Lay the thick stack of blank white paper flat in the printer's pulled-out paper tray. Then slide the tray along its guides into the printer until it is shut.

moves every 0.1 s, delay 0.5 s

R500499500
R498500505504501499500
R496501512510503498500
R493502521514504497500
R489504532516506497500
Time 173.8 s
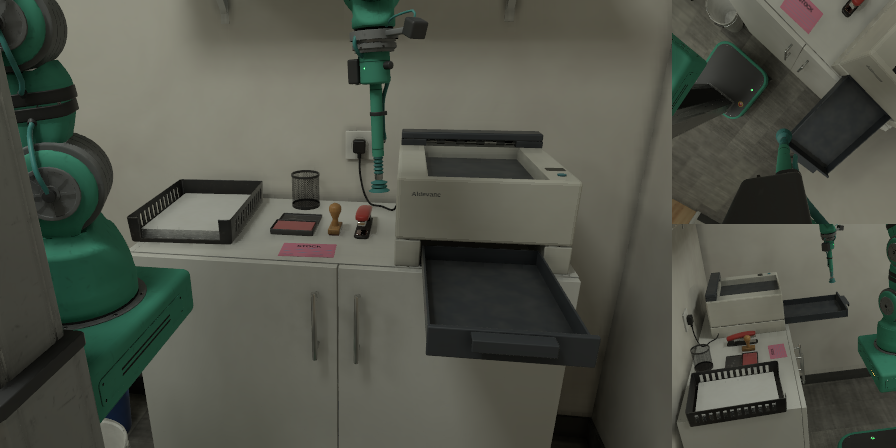C521 R514555434505600493574501567040e422450414

R484506541517506498500
R481507546518506498500
R479507548518506499500
R477507548518506501500
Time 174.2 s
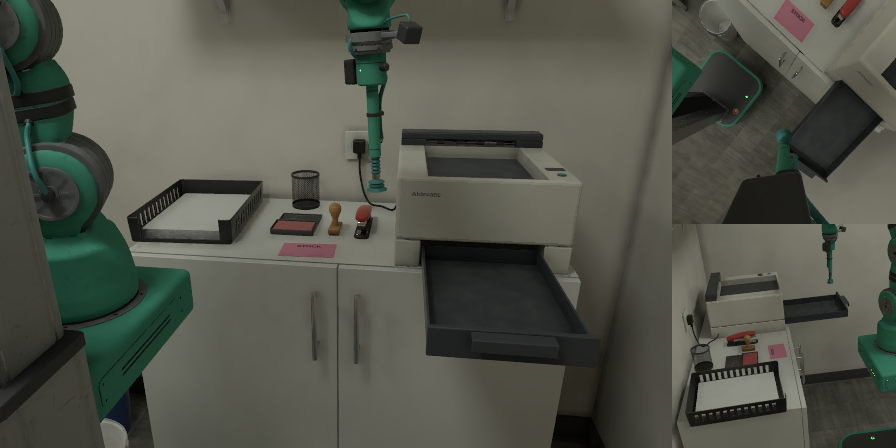C521 R513556438507600502576493565040e420449413

R475507547519506503500
R473507546519505505500
R472507545518504507500
R471507544517503510500
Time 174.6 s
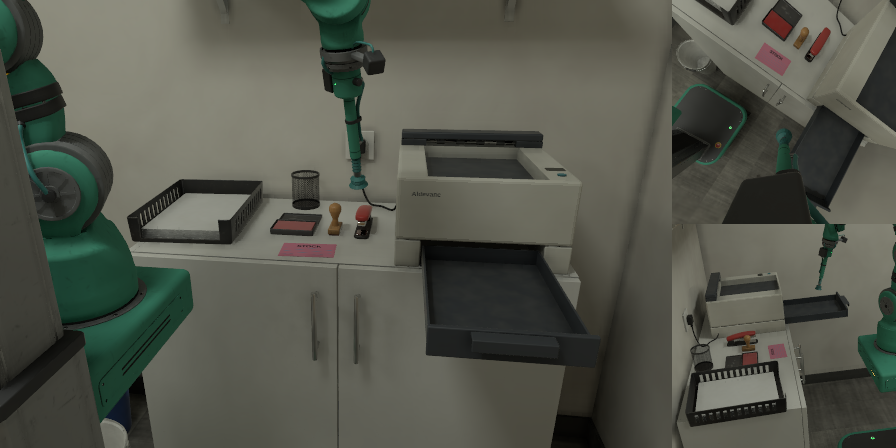C521 R506559456512596527581475553040e412449411

R470507543515502512500
R469508543512502514500
R467508542509501516500
R466507541506501516500
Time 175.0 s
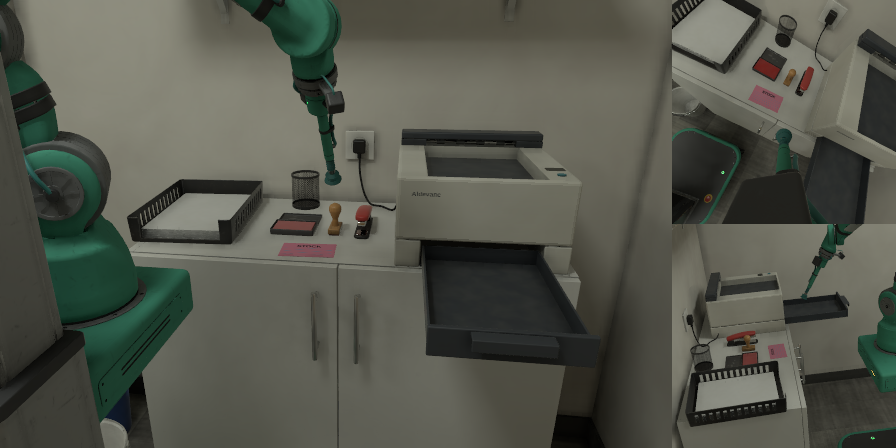C521 R495562477511586550587467538040e407451410

R465506541503501516500
R464507539500501515500
R463508538498501514500
R462507537495502512500
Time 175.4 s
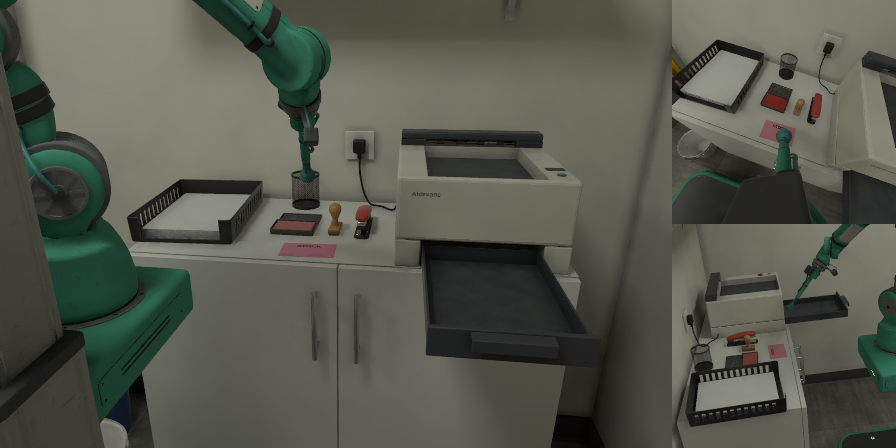C521 R481566496498576565593478528040e411453411

R462507536491502510500
R462506535489502508500
R464506532487503506500
R467505529487503503500
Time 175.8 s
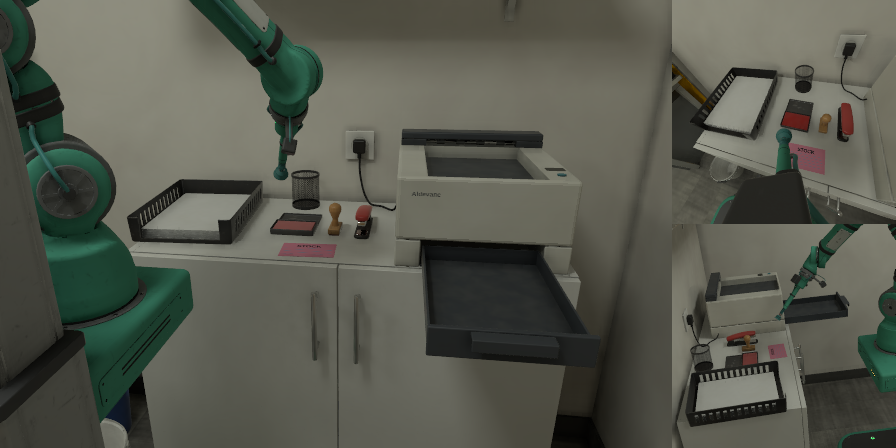C521 R466569514483572567597500526040e417454417

R469505528487503502500
R468505529487504501500
R468506529487505500500
R467506530487505499500
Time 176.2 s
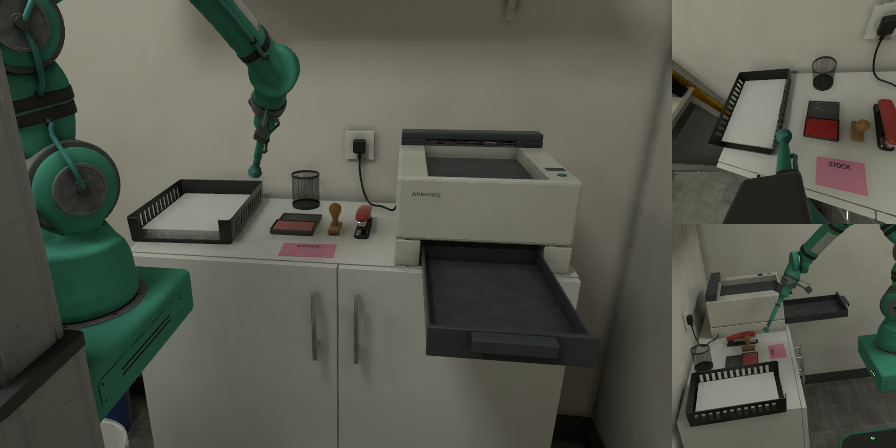C521 R449573530474579556596517521040e420455426

R466507531487505498500
R465510531487506497500
R466514530488507495500
R469518527489507494500
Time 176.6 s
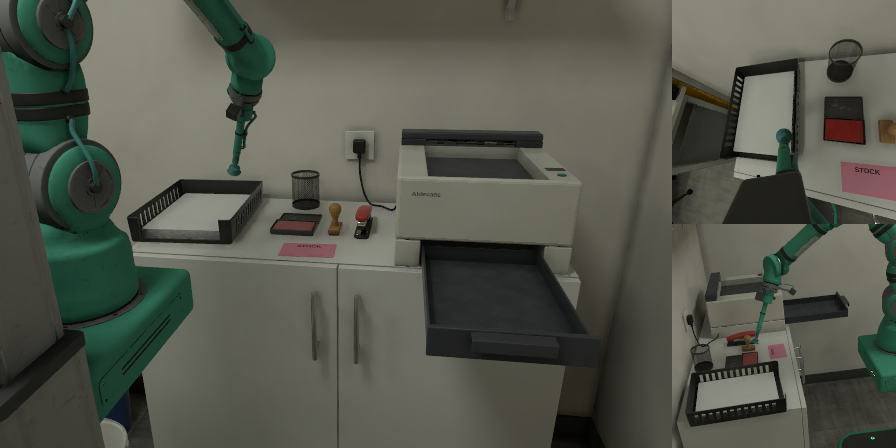C521 R434576544476589539597522511040e420455438

R474524522489507494500
R481527517490506493500
R490523509491505492500
R497515502493505493500
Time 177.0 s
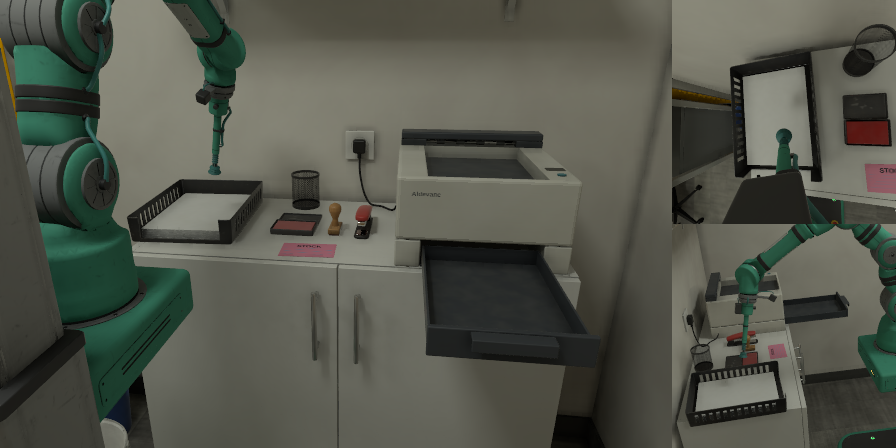C521 R419580558483596521598518498040e416460455

R500506500497503496500
hold
hold
hold
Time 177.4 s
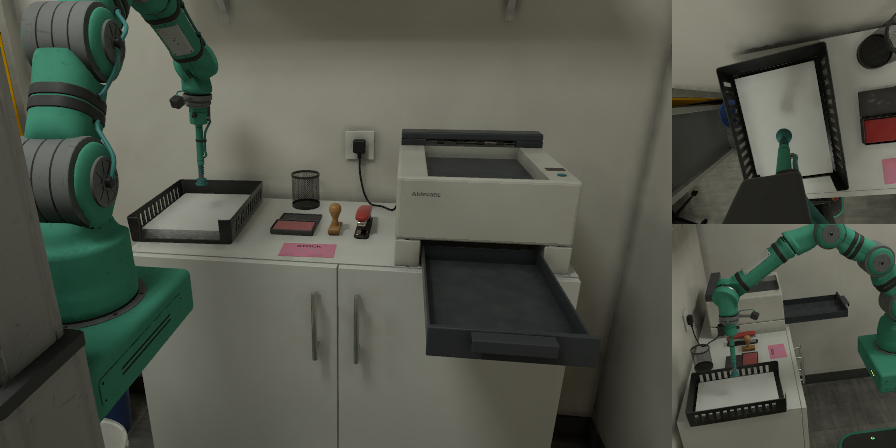C521 R409591567495600505599506487040e409472474

hold
hold
hold
R501498498
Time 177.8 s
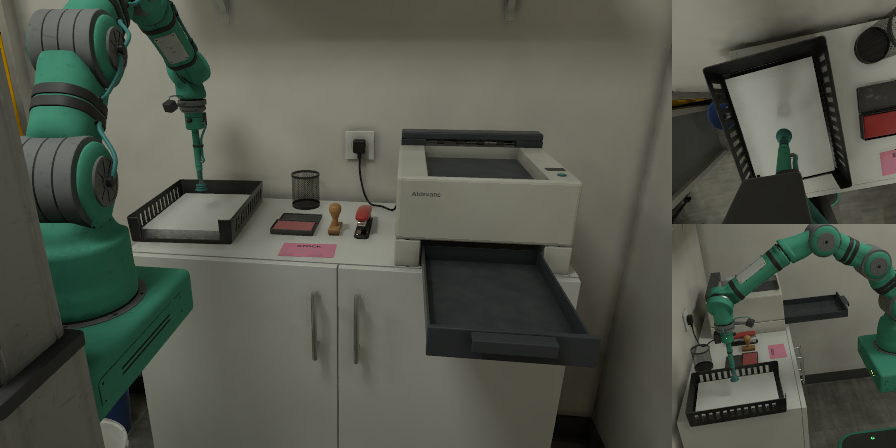C521 R408594567500600500598500483040e406477480

hold
R500499499
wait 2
R500504499
R500511499
R500518500
